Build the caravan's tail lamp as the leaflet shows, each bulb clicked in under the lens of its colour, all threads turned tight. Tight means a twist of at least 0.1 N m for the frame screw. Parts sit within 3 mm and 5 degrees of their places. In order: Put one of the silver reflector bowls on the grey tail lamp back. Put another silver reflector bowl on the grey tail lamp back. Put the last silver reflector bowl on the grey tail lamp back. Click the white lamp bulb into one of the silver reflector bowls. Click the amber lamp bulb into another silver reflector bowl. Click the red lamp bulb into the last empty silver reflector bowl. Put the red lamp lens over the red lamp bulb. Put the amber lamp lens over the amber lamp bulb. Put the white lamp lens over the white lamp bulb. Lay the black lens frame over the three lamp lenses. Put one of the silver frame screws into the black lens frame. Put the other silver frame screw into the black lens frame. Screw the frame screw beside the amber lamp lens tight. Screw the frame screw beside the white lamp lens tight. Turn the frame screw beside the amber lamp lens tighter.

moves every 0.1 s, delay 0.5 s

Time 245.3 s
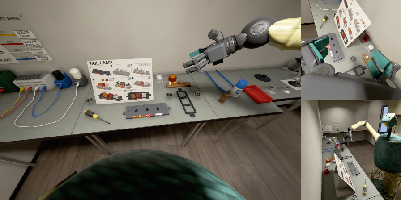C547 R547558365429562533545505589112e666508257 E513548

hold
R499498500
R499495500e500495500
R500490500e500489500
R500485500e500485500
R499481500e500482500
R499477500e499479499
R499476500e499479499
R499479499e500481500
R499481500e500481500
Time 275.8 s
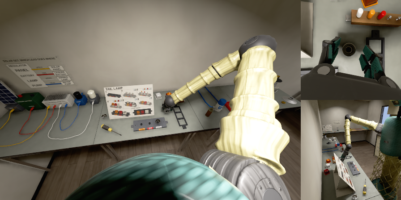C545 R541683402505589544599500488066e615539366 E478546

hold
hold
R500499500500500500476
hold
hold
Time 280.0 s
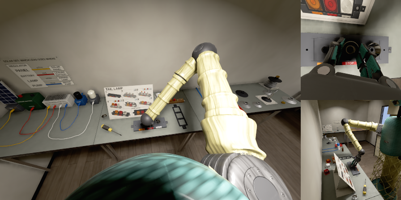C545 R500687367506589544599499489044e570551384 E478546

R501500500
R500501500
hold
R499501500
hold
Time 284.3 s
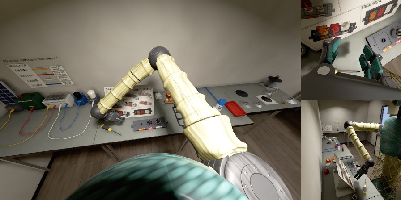C545 R434674368529588538581499441065e511555379 E478546

R462501527502511500500e468521483
R469505533502510500500e474521484
R481514526501507500500e481521488
R490521515501503501500e488521492
R497519507501501501500e494515496
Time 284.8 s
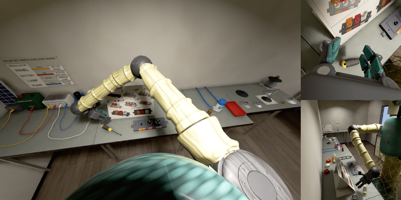C545 R406672370538587531565499424065e488563371 E478546

R500513504e500510499
R501509501e500506500
R501507499
hold
R500501500
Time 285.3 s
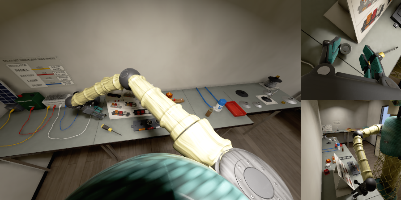C545 R391678382543587525551499414065e475575362 E478546

hold
hold
hold
R499507502
R499514505
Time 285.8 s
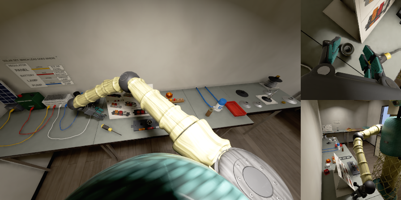C545 R391682383543587525551500414066e474578362 E478546

R500517504
R500516502
R500513500e500512498
R500508500
hold
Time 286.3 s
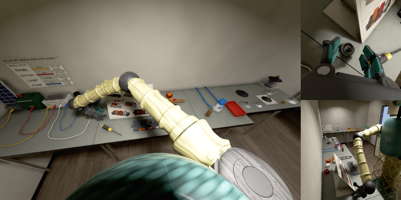C545 R391683383543587525551500414065e474579361 E478546

hold
R500500500501500500476
hold
hold
hold
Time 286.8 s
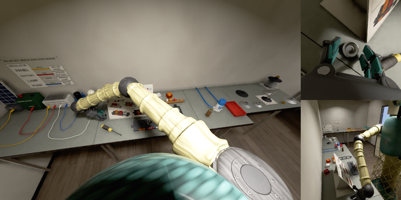C545 R391692385543587525551500414065e473586360 E478546

R501500500
hold
hold
hold
R502484496
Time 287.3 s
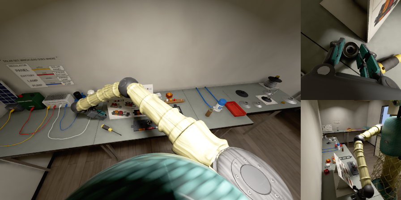C545 R391692385543587526551500414044e472586360 E478546

R506470490500498500500
R514468478500492500500e518467515
R523475467499487500500
R534482468499486500500e531466519
R542487475500485499500e534471519
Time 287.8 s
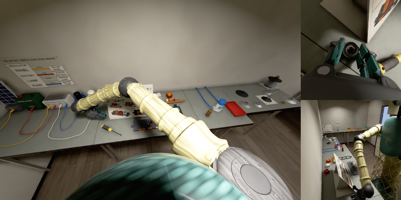C545 R391691384543587526551500414044e473586360 E478546

R548493484500485499500e538475519
R552497491499486499500e540477518
R553499495499487499500e542480517
R552499496499487499500e542482515
R553500496499486499500e542482513
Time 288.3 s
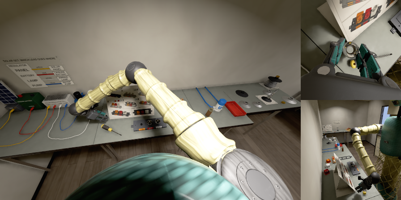C545 R404677371536587534567501426044e484568368 E478546

R553500495499486499500e542482511
R553499495500487499500e541483509
R553499495500487499500e543485508
R552499495500486499500e545486507
R553499495500486499500e545486505
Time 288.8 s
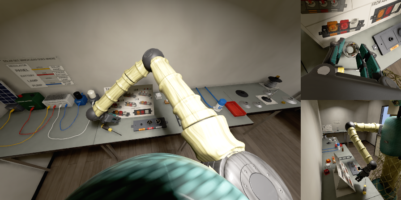C545 R432676367526587542585501447044e505555378 E478546

R552500495499487499500e545487503
R548502496500487499500e543490502
R535511497500491500500
R521518498500495500500
R508518499
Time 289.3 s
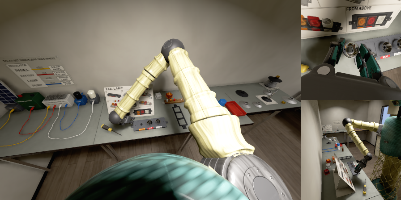C545 R462675364514587548596500472044e529547383 E478546

R501514500
R500509499e498509502
R500505499e499508501
R500503500
hold
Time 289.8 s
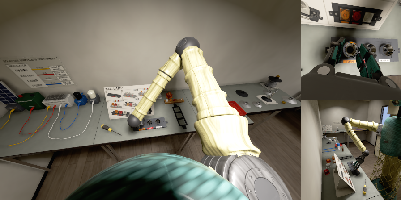C545 R481681363505587550599501489044e547545384 E478546

R499501500
hold
hold
hold
R500501501
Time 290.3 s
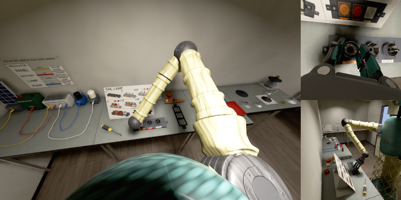C545 R481685363505587550599500489044e546549385 E478546

R500502501
R500503500
R500504500
R501503501
hold
R500502501
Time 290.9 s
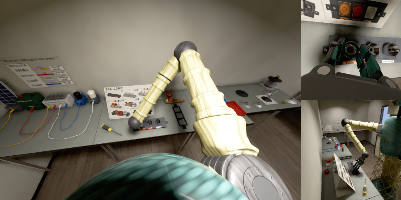C545 R481685363505587550599500489044e546550385 E478546

hold
R498499499
hold
R499500499
R500500498
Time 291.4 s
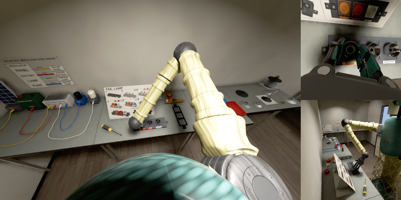C545 R481687364505587550599500489044e546551386 E478546

R501500499
R501500500
R500501500
R499502500
hold
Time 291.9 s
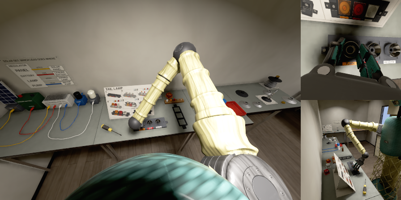C545 R481687363506587550599500489044e545551385 E478546

hold
hold
R500502500
R500504500
hold
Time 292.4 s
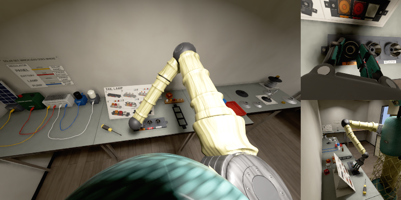C545 R481687363505587550599500489044e545551385 E478546

hold
R500501500500500500511
hold
hold
hold
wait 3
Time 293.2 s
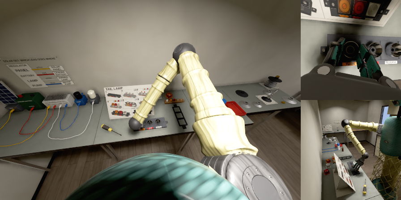C545 R481688363505587550599500489044e545552386 E478546

hold
R502484501e508487498
R506469504499499500472e520474495
R522472512496498500500e541470493
R538485520493497499500e558475491
R545494526492496499500e566480489
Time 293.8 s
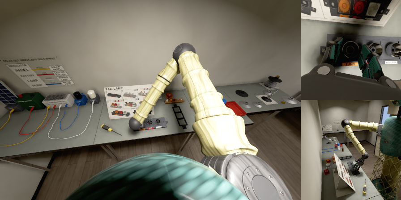C545 R481688363505587550599500489055e545552386 E478546

R547498528492496500500e564483485
R545499529492497500500e558483483
R544498529492496500500e551483481
R542497533492496499500e542481481
R540497536492496499500e532482482
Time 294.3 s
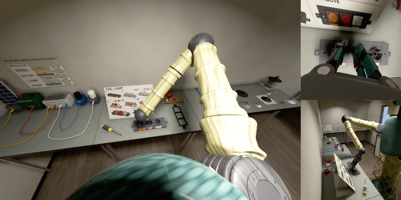C545 R493678370504590544600499493027e562540383 E478546

R536496538491496499500e523482484
R533494541491496499500e514483487
R529493543492496499500e509488491
R526492545492496500500e510497494
R525492546492496500500e514507496
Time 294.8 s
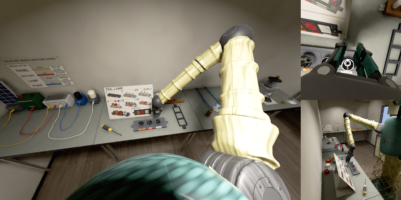C545 R517677388501596529600498500027e592531374 E478546

R524493547492496499500e518516498
R523493546493496499500e515522501
R521495543493496499500e510521503
R515506531495497500500
R509516519497498500500
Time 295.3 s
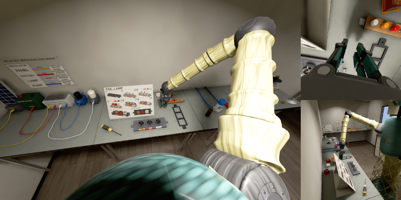C545 R534674412500599513600499508027e602525367 E478546

R504517508
R500512502
R499508499
R499505499
R499503499
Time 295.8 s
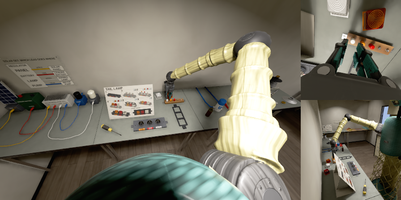C545 R544674434499600500599501515027e609536368 E478546

R500502500
hold
hold
R499499499
hold
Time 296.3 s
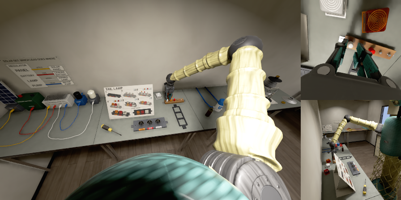C545 R545680435500600500599500515027e606540371 E478546

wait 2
R498503500
R498508500
R498511500
R499511500
R500509499
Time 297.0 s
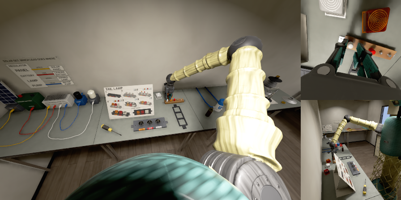C545 R545680435500600500599500515027e606540371 E478546

R500506499
hold
R499501499
R499500499500500500473
hold
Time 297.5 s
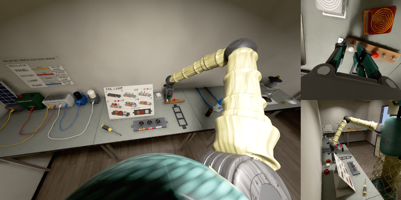C545 R545685435500600500599500515027e604543372 E478546

hold
hold
hold
hold
R499484498e506492495
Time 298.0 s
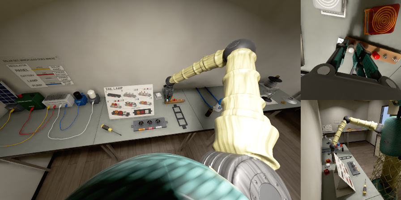C545 R545687435500600500599500515016e603544373 E478546

R497469494e511483490
R490468479e509478489
R484478463e505477490
R480487456e499478493
R479493454e496481495
R480496452e495483496
